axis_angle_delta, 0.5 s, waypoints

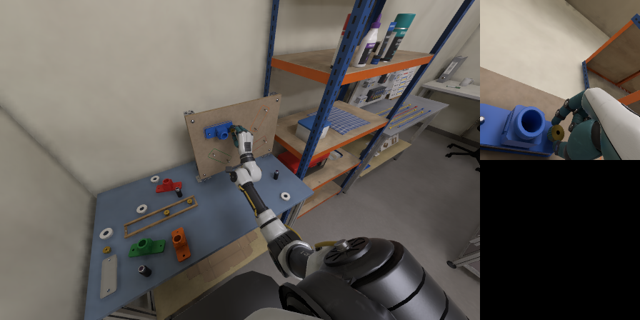R 640 -337 1145, 100 -1 0, 0 -31 95, 7, tips 6 31 124, 23 62 126, 7 44 74, -10 41 65, -21 40 59. Base. Head -30 42. Camera 65 -46 1544, 64 -37 -67, -50 -87 0

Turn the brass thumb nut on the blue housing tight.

position: -0.1 0.0 -0.1; rotation: 0.99 -0.12 -0.04 0.1; gripper: 1.2; thumb: 0.9 -0.4 0.0; index: -0.8 0.5 0.0; middle: 0.0 0.0 -0.1; ring: 0.0 0.0 0.0; little: 0.0 0.0 -0.1
base: 0.0 0.0 0.0
head: 0.9 0.0
